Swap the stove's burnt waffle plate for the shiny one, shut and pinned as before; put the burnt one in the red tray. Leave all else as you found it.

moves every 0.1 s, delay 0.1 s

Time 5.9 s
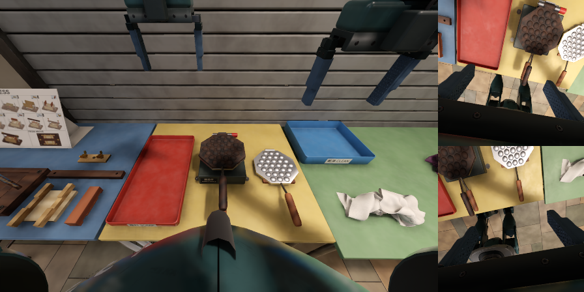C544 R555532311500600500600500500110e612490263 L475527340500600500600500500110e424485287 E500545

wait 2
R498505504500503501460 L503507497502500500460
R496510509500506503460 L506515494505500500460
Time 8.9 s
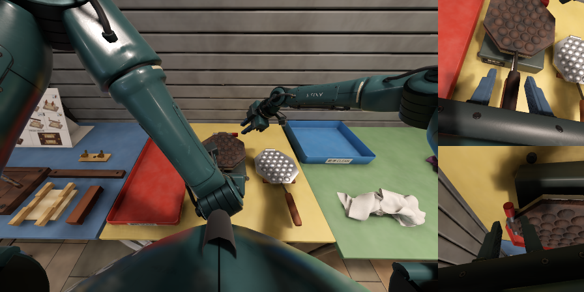C544 R525603379453583530500534406031e589526305 L502596313501573568600500499046e462495296 E500545

hold
hold
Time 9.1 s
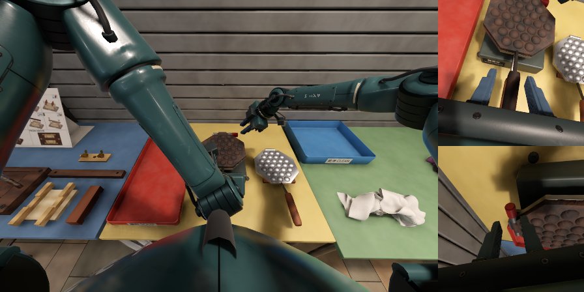C544 R525603379454583530500534406031e589526305 L502596313501573568600500499046e462495296 E500545

R499506502500500501500 L502508502503500500500e504514507
R497512505 L503516505506500501500e508528514
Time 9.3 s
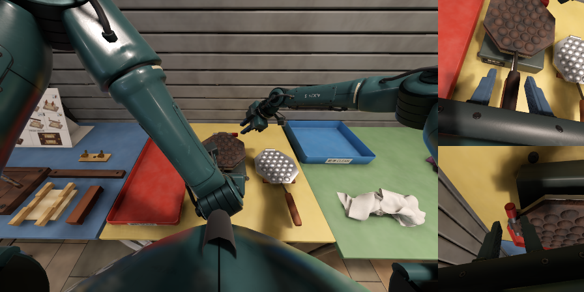C544 R525603380453583530500534406031e589527305 L502598314501572569600500499046e462497298 E500545

R494519508 L504521507508500501500e509539518
R492523510500501500500 L504523508509500500500e508544518
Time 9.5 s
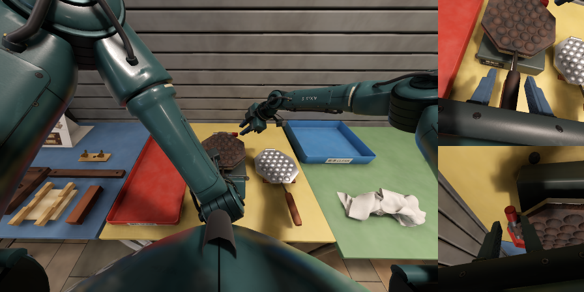C544 R523607381453583530500534406031e587531306 L503602315500568573600501499046e464506301 E500545

R492523508 L504522506509500500500e506542515
R493518507 L503517505507500500500e505534509
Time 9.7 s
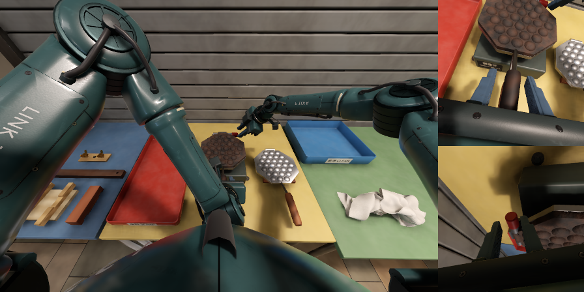C545 R522613383453583530499534406031e583535307 L504607317500563578600500500046e466515305 E500545

R493513505 L501509502504500500500e501519505
R494510504 Le499506502
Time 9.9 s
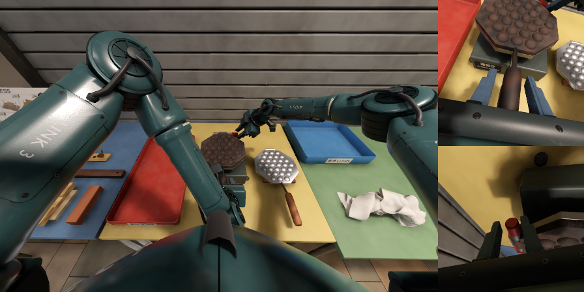C545 R520616384453583530499534406031e581538308 L504609317500560580600500500046e466520306 E500545

R497506502 L500500500
hold
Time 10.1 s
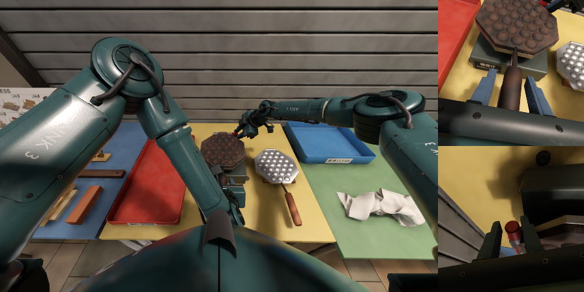C544 R519617385453583530499534406031e580539309 L504609317500560580600500500046e466520306 E500545

hold
R500499500501500500469 L500500500500500500460
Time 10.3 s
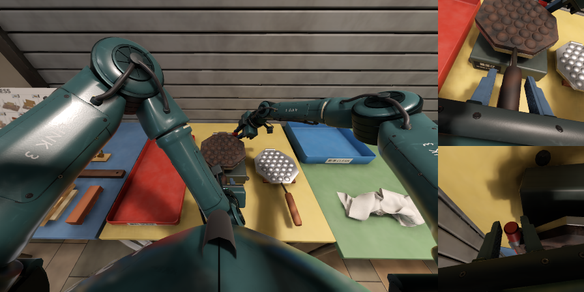C544 R519617385453583530499534406031e580539309 L504609317500560580600500500046e466520306 E500545

L500500500500500500460
L500500500500500500460
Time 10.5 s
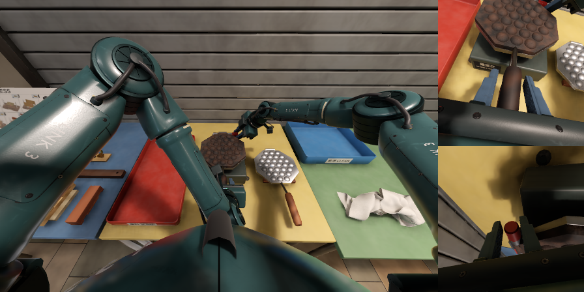C544 R519617385453583531499535406022e580539309 L504609317500560580600500500032e466520306 E500545

hold
hold
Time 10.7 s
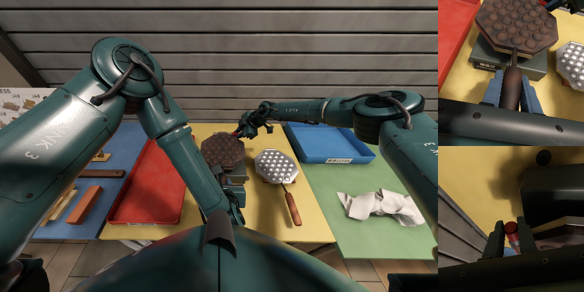C544 R519617385453583531499535406020e580539309 L504609317500560580600500499026e466520306 E500545

hold
R502500500
R508500500
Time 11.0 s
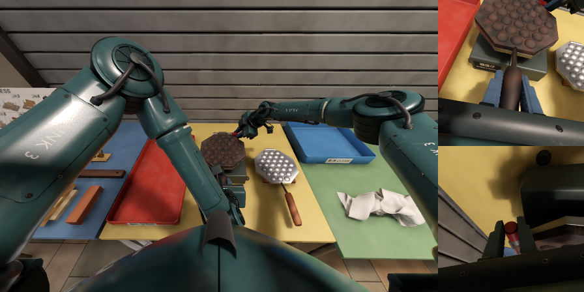C544 R519617385453583531499535406020e580539309 L504609317500560580600500499026e466520306 E500545

R515500500
R522500500
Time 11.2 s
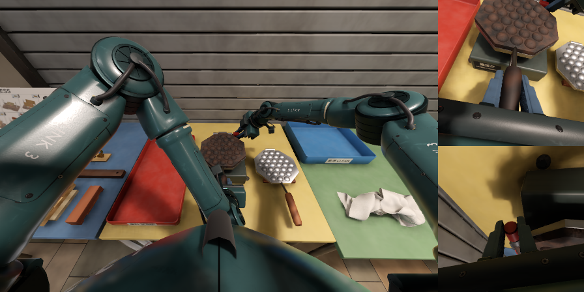C544 R523617385453583531499535406020e582539308 L504609317500560580600500499026e466520306 E500545

R526500500
R527500499
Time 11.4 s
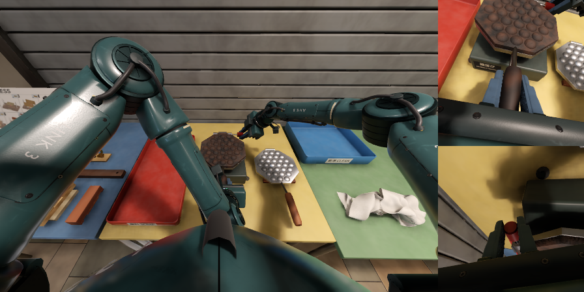C544 R528617385453583531499535406020e586539307 L504609317500560580600500499026e466520306 E500545

R526500499
R521502500500500503500
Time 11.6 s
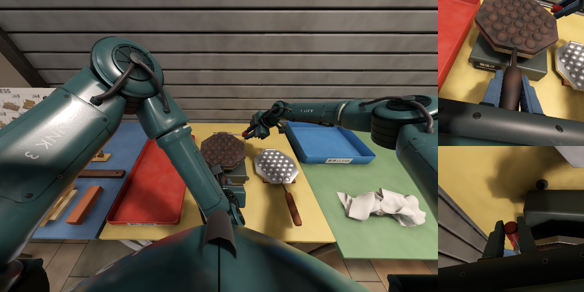C544 R534617385453583531499535406020e590540305 L504609317500560580600500499026e466520306 E500545

R514504500500500505500
R507506500500500506500
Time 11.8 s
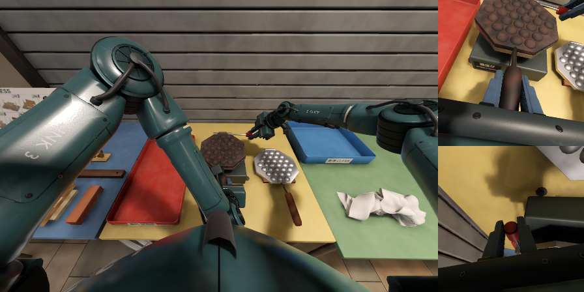C544 R538618385450581531498535406020e592543304 L504609317500560580600500499026e466520306 E500545

R502505500500500506512
R500503500500500504500
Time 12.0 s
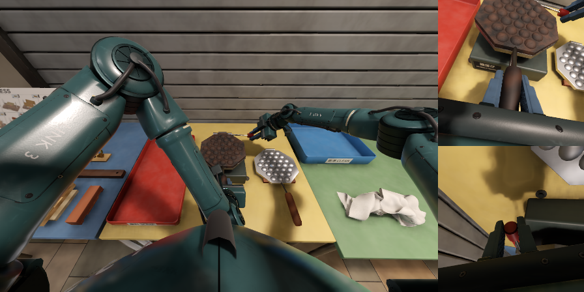C544 R538619385446578531496534406022e593546303 L504609317500560580600500499026e466520306 E500545

hold
hold
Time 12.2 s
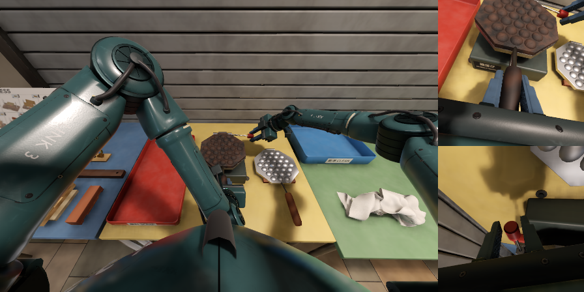C544 R538620385445578531496534406032e593546303 L504609317500560580600500499026e466520306 E500545

hold
hold
R500492497 L499493500497500500500e487497503
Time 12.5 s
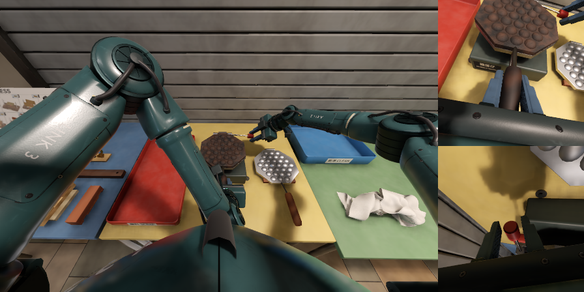C544 R538620385445578531496534406032e593546303 L504609317500560580600500499026e466520306 E500545

R503483493e509482497 L499485502493500500500e471493506
R514476489 L499473505488500500500e461479502
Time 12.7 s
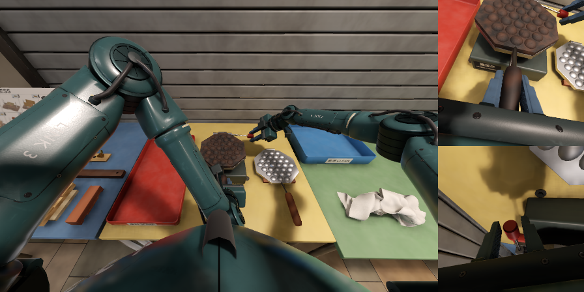C545 R538617384445578531496534406032e595542302 L504607317500563578600501499026e460519307 E500545

R523475485500499499514 L499464508485499500500
R522484480501494495500 L500459511483499500500
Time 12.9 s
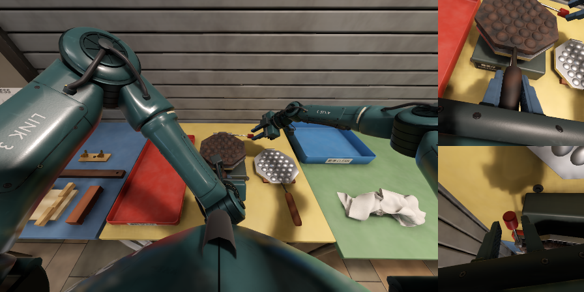C544 R542611381445578531496535406033e601538299 L504601318500571571600501499026e451512306 E500545

R514496477503489492500 L500458514483499500500
R508503474504487490500 L500458517484499500500
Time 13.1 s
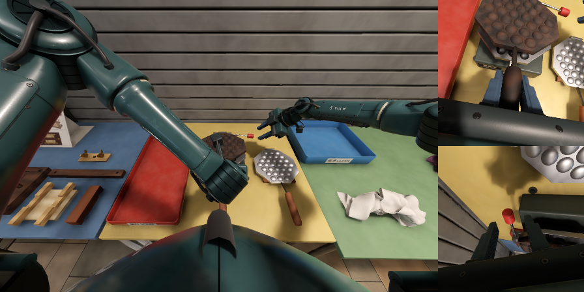C544 R547609377447580529503536407046e605535296 L504592321500580559600501499026e441505304 E500545

R508505473505487489500 L500459520484499500500
R507506472505487490500 L500461523484499500500
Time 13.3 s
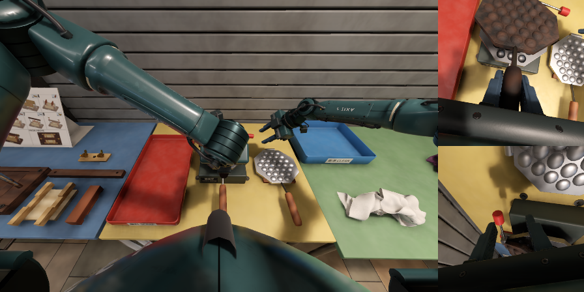C545 R548610371451583527516539409046e608532293 L504583325500588548600500499026e435502302 E500545

R507507472504487490500 L499461526484499500500
R507506473504486489500e511495489 L499463529485500500500
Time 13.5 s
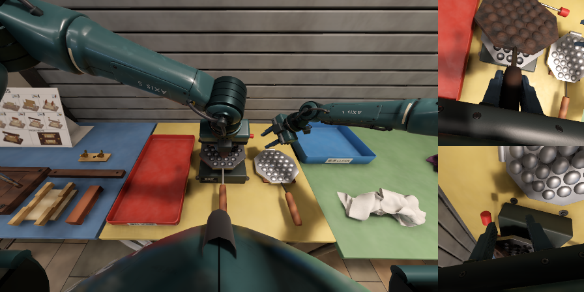C544 R550611365455585526528541413046e610530291 L504575330500594535600500499026e431503302 E500545

R507505473504486489500e513499487 L500466531485500501500
R507506473504487490500e513502487 L501469533484499501500
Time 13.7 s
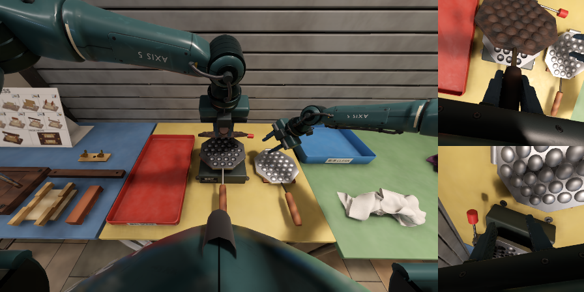C545 R552612359460588524540541418046e613529288 L504567336501598522600500499026e433504303 E500545

R507506473505487490500e512500487 L501472534485499501500
R507506473505486490500e512503487 L500479527490499500500
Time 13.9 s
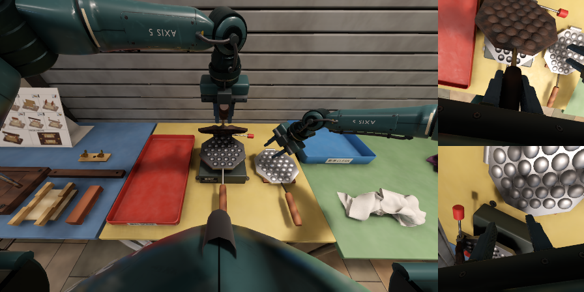C545 R553614353464590524551540424046e616530285 L504560343500600508600500499026e439506304 E500545

R507505473505486489500e512504486 L499486519495499500500
R507505473505487489500e511504486 L499491511499500500500
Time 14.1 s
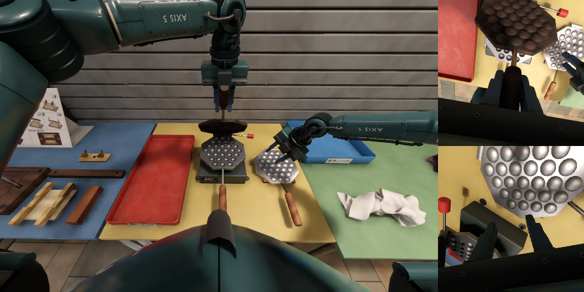C545 R555615347469592524562539432046e619531282 L504557348500600499600500499026e444508305 E500545

R507505473504487490500e510504487
R507504473504487489500e510504487
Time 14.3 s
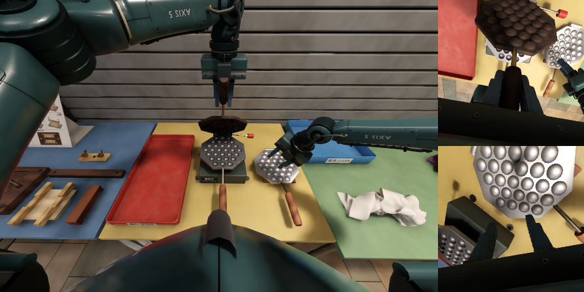C545 R557615341474593525572536440046e621531279 L504555350500600497600500499026e445508305 E500545

R507505473504487489500e510505487
R507506473504487490500e509505487
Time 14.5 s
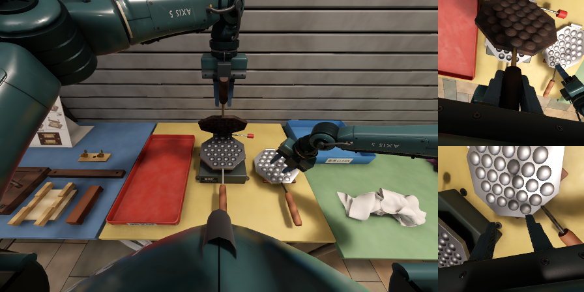C545 R558617335480595525580531449046e623533276 L504556350500600498600500499026e445508305 E500545

R507505474505486490500e509506486
R507505473505486489500e509510485
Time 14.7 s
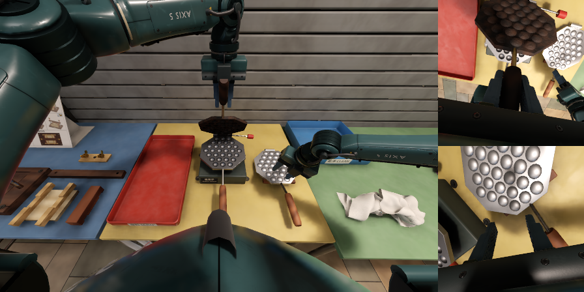C545 R560619329484595527587526459046e625535273 L504557350500600498600500499026e445508305 E500545

R507505474505487489500
R507505474505487490500
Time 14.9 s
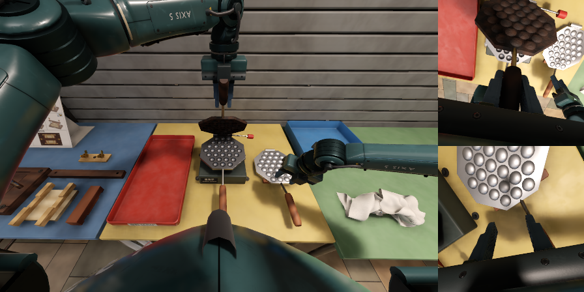C545 R562619323489595529593520470046e627536270 L504556350500600498600500499026e445508305 E500545

R507504474504487490500
R507504474504487489500e506509486 Le499497499
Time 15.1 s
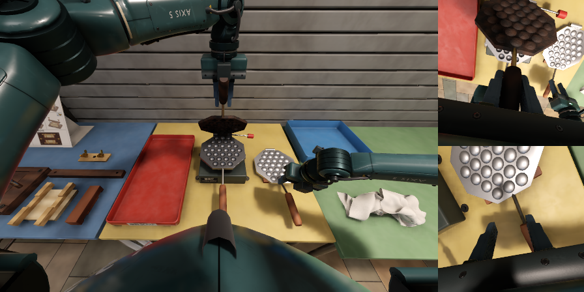C545 R563620317493594532597514480046e629537267 L504556350500600497600500499026e445508305 E500545

R506504476504488490500
R505503481503490493500
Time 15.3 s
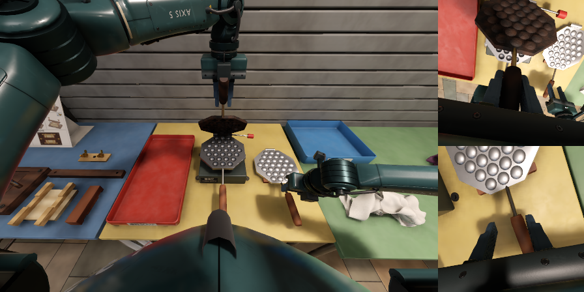C545 R565621312498594535599506490046e630539264 L504556350500600497600500499026e445508305 E500545

R503502488502493495500
R502501494501497497500
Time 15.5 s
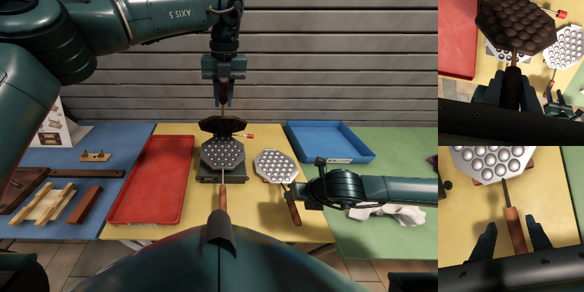C545 R566622308500593537600501498046e631540262 L504556350500600498600500499026e445508305 E500545

R500500498
R500500499
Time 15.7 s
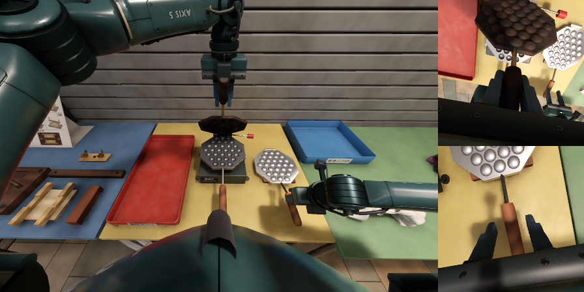C545 R566622307501593537600500499046e631540262 L504556350500600498600500499026e445508305 E500545

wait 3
L500497500
hold
hold
R500506502 L500493500
